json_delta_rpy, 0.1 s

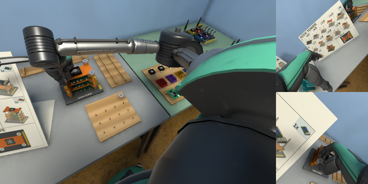R 507 -123 122, 2 -1 -100, 94 -34 2, 17, tips 12 31 124, 25 62 124, 6 64 125, -9 42 57, -22 42 51. L 383 372 213, 0 0 -100, -88 48 0, 96, tips 15 12 123, 21 -106 124, 4 -106 125, -13 -107 122, -28 -104 102. Base. Head -46 46. Camera 112 -57 482, 38 -50 -78, -71 -70 10

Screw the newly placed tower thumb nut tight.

{"right": {"position": {"x": 0.1, "y": -0.3, "z": 0.9}, "rotation": {"roll": -0.1, "pitch": 0.0, "yaw": 9.5}, "grip": 0.28, "thumb": {"thumb_x": 0.7, "thumb_y": -2.4, "thumb_z": 0.0}, "index": {"index_x": -0.1, "index_y": 1.8, "index_z": 0.0}, "middle": {"middle_x": 0.0, "middle_y": 1.3, "middle_z": 0.0}, "ring": {"ring_x": 0.3, "ring_y": -1.1, "ring_z": 2.3}}}
